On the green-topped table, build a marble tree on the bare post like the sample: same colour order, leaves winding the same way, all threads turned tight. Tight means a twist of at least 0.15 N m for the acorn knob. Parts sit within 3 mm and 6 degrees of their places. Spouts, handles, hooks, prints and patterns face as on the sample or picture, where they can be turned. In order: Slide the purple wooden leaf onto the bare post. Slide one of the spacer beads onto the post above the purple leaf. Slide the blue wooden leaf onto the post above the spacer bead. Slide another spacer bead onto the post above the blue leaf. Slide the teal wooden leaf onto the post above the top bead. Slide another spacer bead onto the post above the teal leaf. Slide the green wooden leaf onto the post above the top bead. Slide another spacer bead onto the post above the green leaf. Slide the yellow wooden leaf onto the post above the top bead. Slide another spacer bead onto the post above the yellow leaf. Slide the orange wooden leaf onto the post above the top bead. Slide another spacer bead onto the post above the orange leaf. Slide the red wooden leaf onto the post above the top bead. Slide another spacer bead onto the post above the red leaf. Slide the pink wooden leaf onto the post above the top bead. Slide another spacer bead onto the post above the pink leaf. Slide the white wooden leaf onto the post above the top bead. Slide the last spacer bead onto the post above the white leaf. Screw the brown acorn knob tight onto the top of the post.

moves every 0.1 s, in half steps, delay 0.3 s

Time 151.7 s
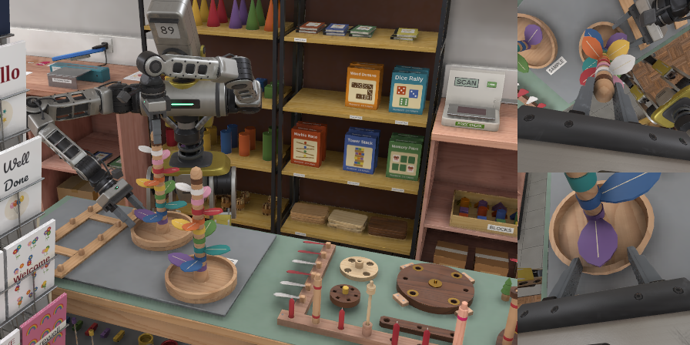C525 R411726644569568476467500405070e322659698 L429659638500600500476500597029e486622679

L498502499500620500500
L498502499500620500500
L498502499500618500500e497506498
L498502499500618500500
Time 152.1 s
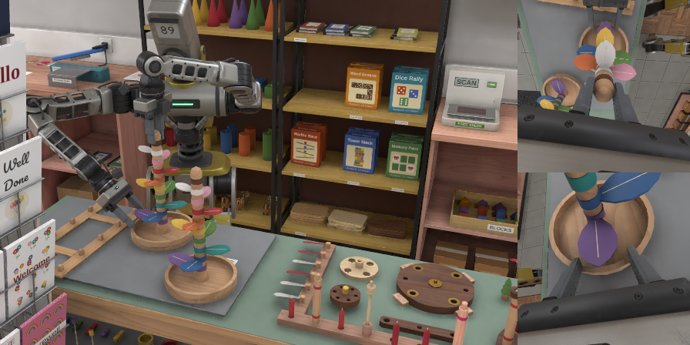C525 R412726644569568476467500405070e322659698 L429659638500600500559500580029e486625677

L498502499500620500500
L498502499500616500500
L498502499500594500500
L498502499500568500500
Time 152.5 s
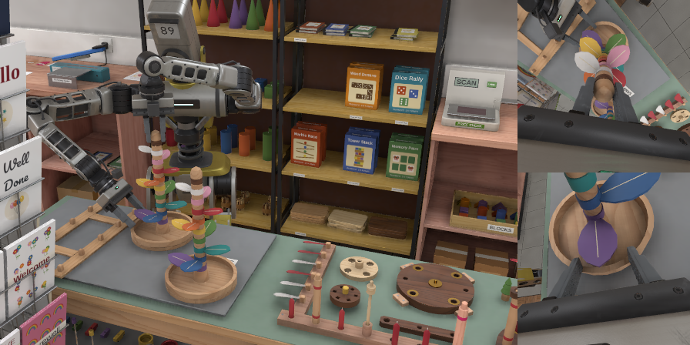C525 R411726644569568476467500405070e322659698 L429659638500600500600500505029e485627676

L498502499500538500500
hold
hold
hold
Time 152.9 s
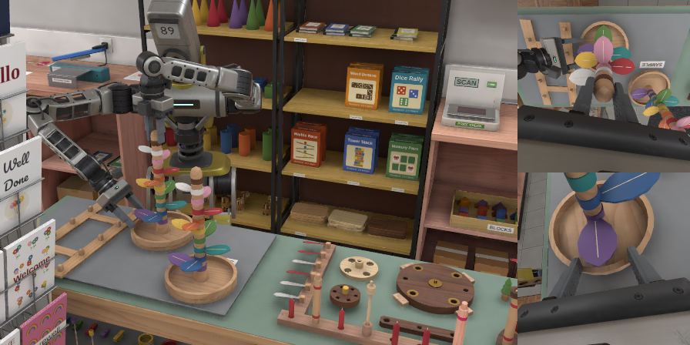C525 R411726644569568476467500405070e322659698 L429659638500600500583500444029e485629675

L498502499500500500510
L498502499500500500507
hold
hold
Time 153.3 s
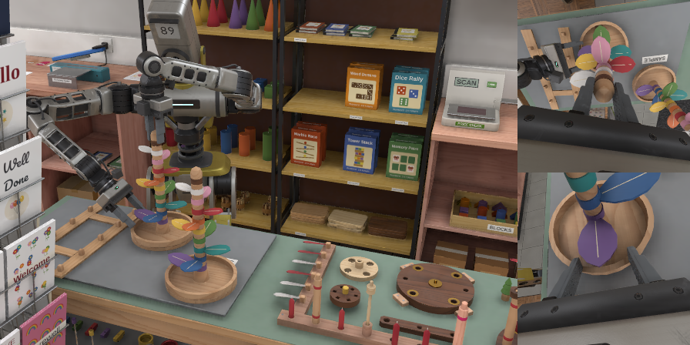C525 R412726644569568476467500405070e322659698 L429659638500600500576500435029e485629675

L501500498500474500500
L501500498500426500500
L500500497500394500500e502476511
L500500497500384500500
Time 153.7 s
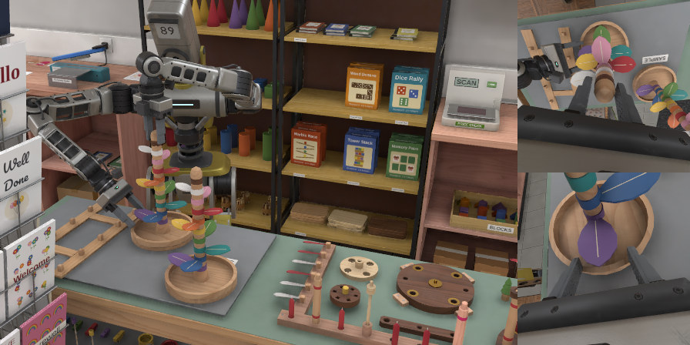C525 R411726644569568476467500405070e322659699 L429659638500600500576500435036e485629675

L498500499500380500500
L500502500502380501500e501486508
L500500497502382501500
L501500498500382500500
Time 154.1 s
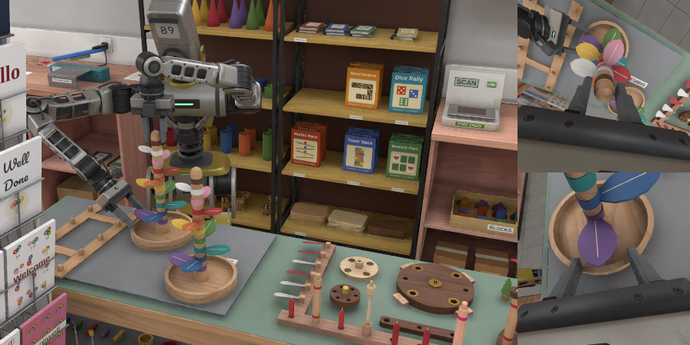C525 R411726644569568476467500405070e322659698 L429659638500600500600500497036e486626677

L498502499500382500500
L500502497500380500500
L500500497500380500500e499482512
L498500499500382500500
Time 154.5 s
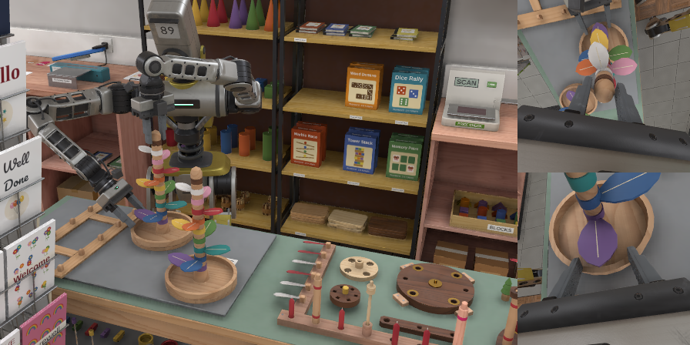C525 R411726644569568476467500405070e322659698 L429659638500600501574500568036e485623678

L500500500500382500500
L501502498500382500500
L501500498500382500500
L498500499500382500500e493482517
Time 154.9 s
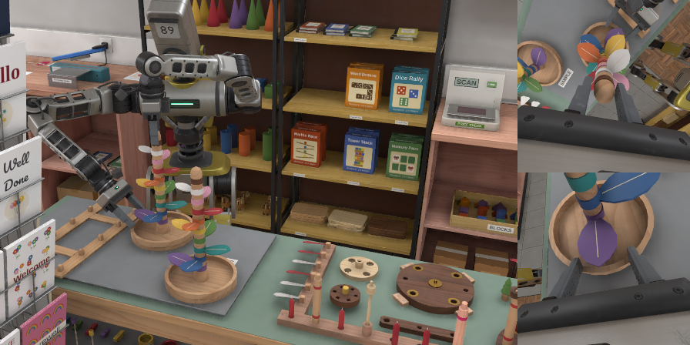C525 R411726644569568476467500405070e322659698 L429659638500600500494500600036e485620680

L498500499500380500500
L500500497500380500500
L500502497499382502500
L501502498500382500500
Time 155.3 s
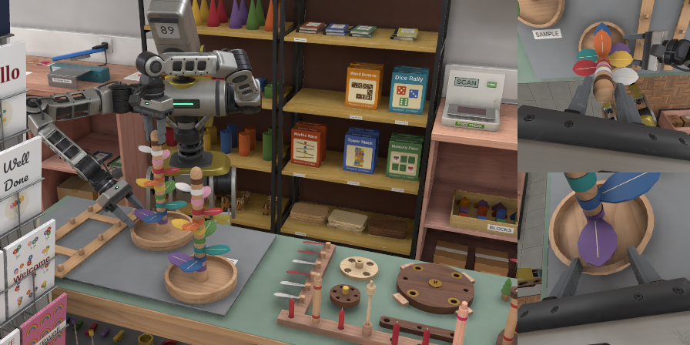C525 R412726644569568476467500405070e322659698 L429659638500600500414500551036e484617682

L500500500500394500500
L498500499500418500500
L498500499500448500496
L501500498500476500500
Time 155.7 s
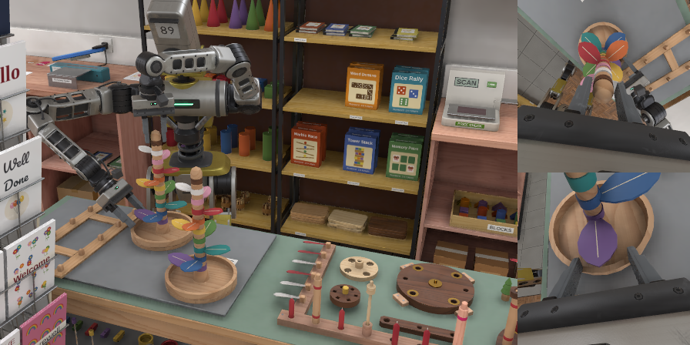C525 R412726644569568476467500405070e322659698 L429659638500600500406500465036e483614685

L500502500500494500496
hold
L500502497500502500496
hold
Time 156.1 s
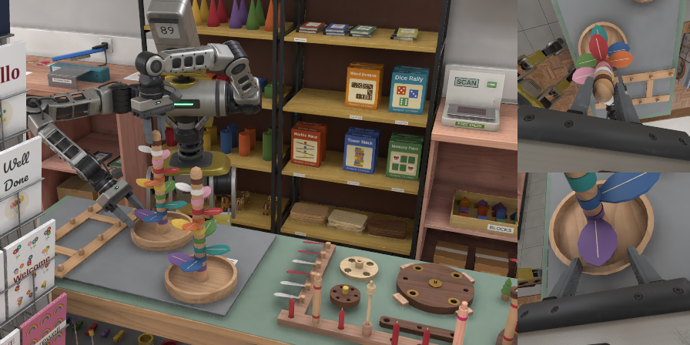C525 R411726644569568476467500405070e322659698 L429659638500600499429500430032e481613687

L500502497500528500500
L498502499500574500500
L498502499500606500500
L498502499501616498500
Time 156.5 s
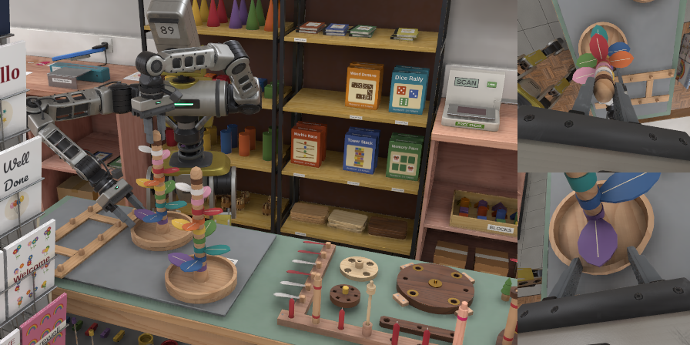C525 R411726644569568476467500405070e322659698 L429659638500600499429500430029e482612687

L500502497501618498500
L498502499500618500500
L498502499500620500500
L498502499500620500500
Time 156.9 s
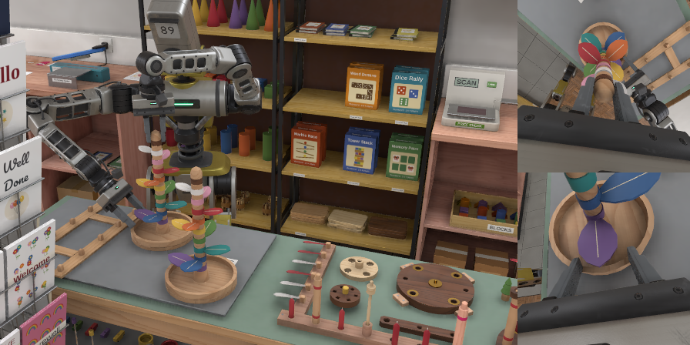C525 R412726644569568476467500405070e322659698 L429659638500600499400500490029e484615684

L498502499500618500500e502512491
L498502499500618500500
L498502499500620500500
L498502499500620500500
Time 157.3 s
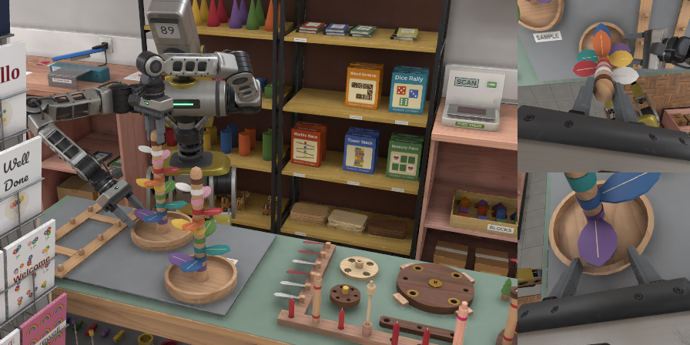C525 R412726644569568476467500405070e322659698 L429659638500600499429500571029e485619681

L498502499500618500500
L498502499500618500500
L498502499500618500500e499508494
L498502499500620500500
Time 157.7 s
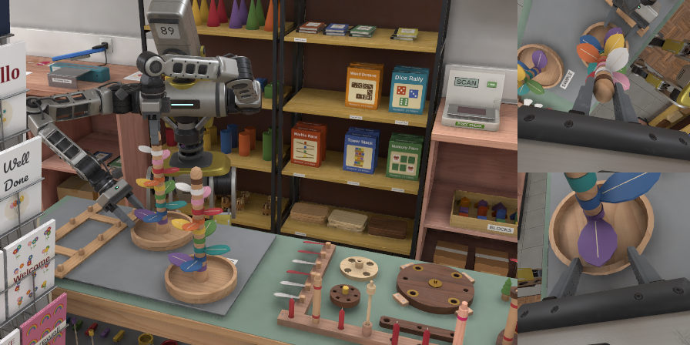C525 R412726644569568476467500405070e322659698 L429659638499600500499500600029e486622679

L498502499500620500500
L498502499500618500500
L498502499500618500500
L498502499500620500500
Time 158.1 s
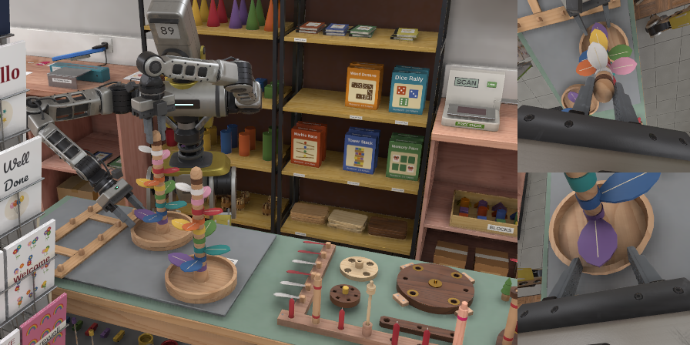C525 R411726644569568476467500405070e322659698 L429659638500600500583500556029e486624677

L498502499501606498500
L498502499500582500500
L498502499500552500500
L498502499500524500500
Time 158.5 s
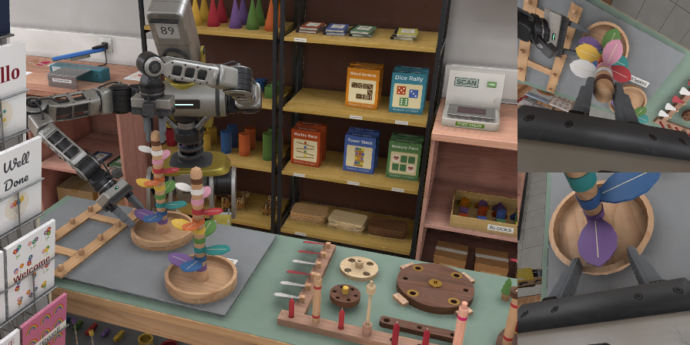C525 R411726644569568476467500405070e322659698 L429659638500600500596500472029e486627676

hold
hold
L498502499500500500510
L498502499500500500507
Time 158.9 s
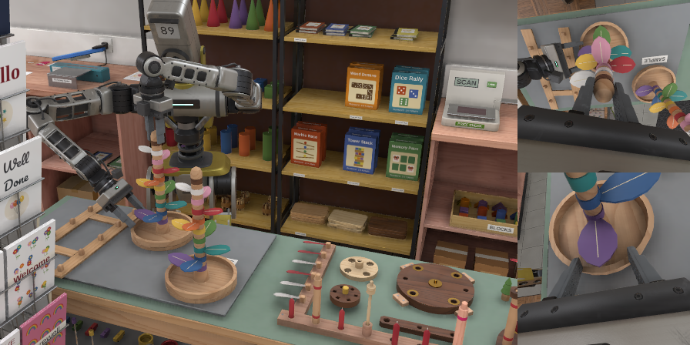C525 R412726644569568476467500405070e322659698 L429659638500600500576500435029e485628675

hold
hold
L501502498500492500500
L501500498500454500500e502490504
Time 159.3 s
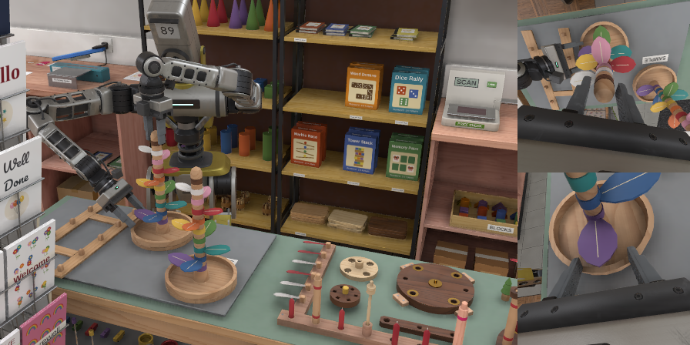C525 R411726644569568476467500405070e322659698 L429659638500600500576500435036e485628675

L500500497500412500500
L500500497500392500500
L498502499500390500500
L500500497500390500500
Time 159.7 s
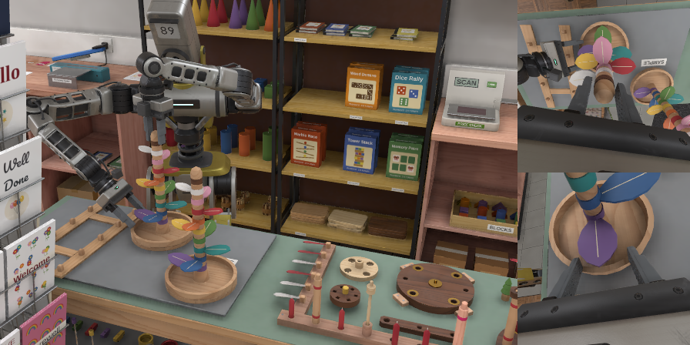C525 R411726644569568476467500405070e322659698 L429660638500600500584500446036e486628676

L500500500500388500500
L501502498500388500500e501486508
L500502497502390501500
L498500499502390501500
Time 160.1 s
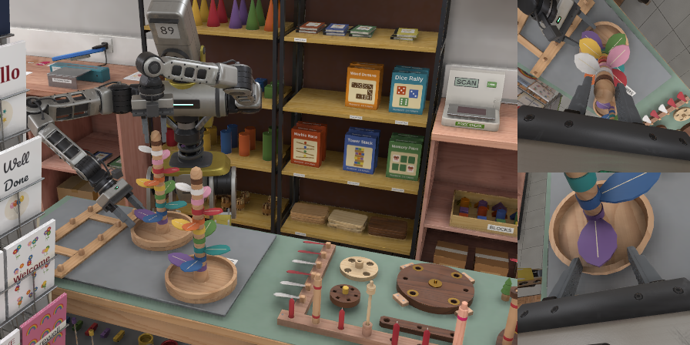C525 R411726644569568476467500405070e322659698 L429659638500600500597500523036e485626677

L498500499500388500500
L500500497500388500500
L498500499500390500500
L501502498500390500500e499482512
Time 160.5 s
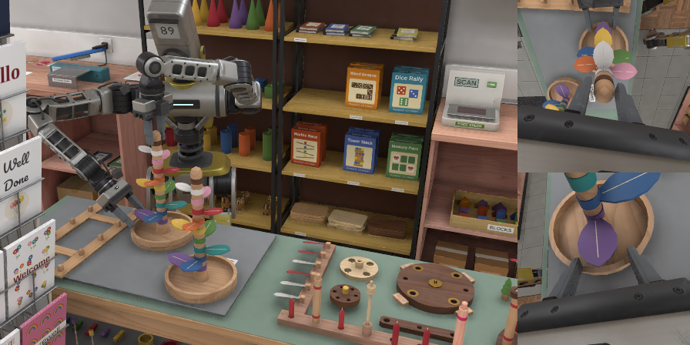C525 R411726644569568476467500405070e322659698 L429659638500600501549500587036e485623678

L501502498500388500500
L501500498500388500500
L498500499500390500500
L498500499500390500500
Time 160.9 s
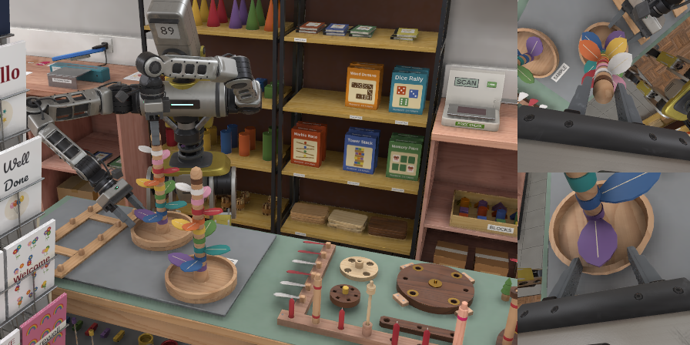C525 R411726644569568476467500405070e322659698 L429659638500600500479500598036e485621680

L500500497500388500500
L500500497500388500500
L500502500500390500500e492482514
L500502500500390500500
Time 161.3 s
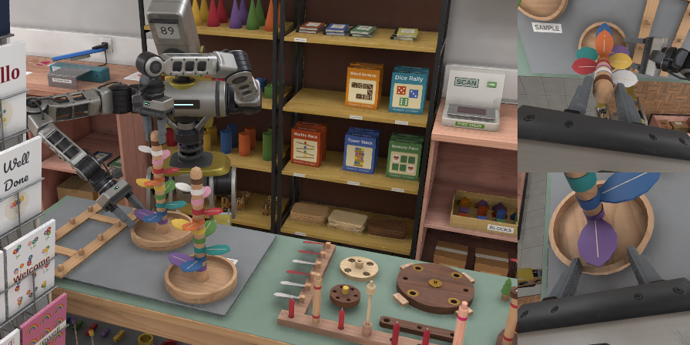C525 R411726644569568476467500405070e322659698 L429659638500600500409500542036e484618682

L500500500500388500500
L500500497500388500500
L500500497500392500500
L498502499500412500500
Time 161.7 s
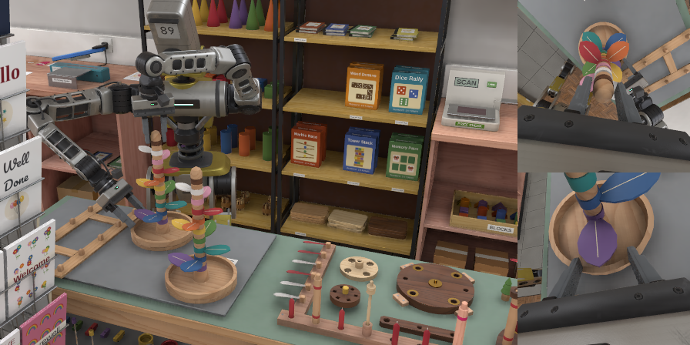C525 R411726644569568476467500405070e322659698 L429659638500600500407500462036e483615685

L500502500500436500496
L501500498500466500500
L500500497500490500496
L500500497500500500496
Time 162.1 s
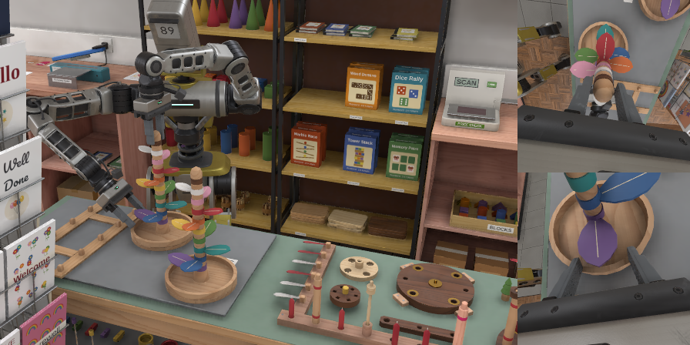C525 R411726644569568476467500405070e322659698 L429659638501600500459500409036e481612687

L500502497500500500496
L500502497
L500502497500508500496
L500502497500546500500e504500498
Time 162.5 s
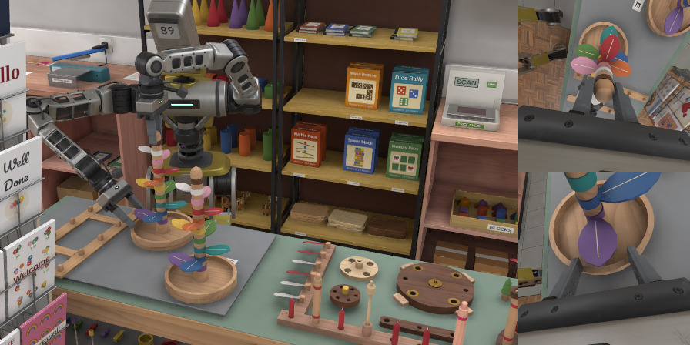C525 R411726644569568476467500405070e322659698 L429659638501600500474500404029e480612687

L500502497500588500500
L500502497500608500506
L500502497500610500500
L500502497500610500500
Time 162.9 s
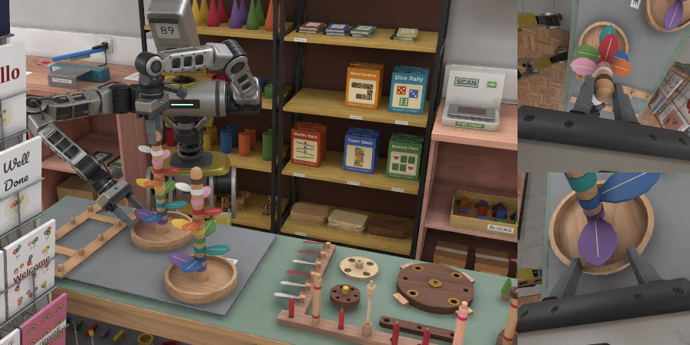C525 R411726644569568476467500405070e322659698 L429659638501600500461500408028e481612687

L500502497500610500500
L500502497500612500500
L500502497500612500500e504510491
L500502497500612500500
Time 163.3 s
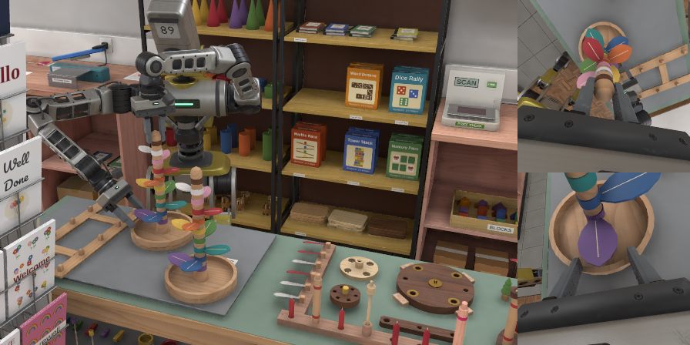C525 R411726644569568476467500405070e322659698 L429659638500600499411500455028e483615684

L498502496500610500500
L497502498500610500500
L498502499500612500500
L498502499500612500500
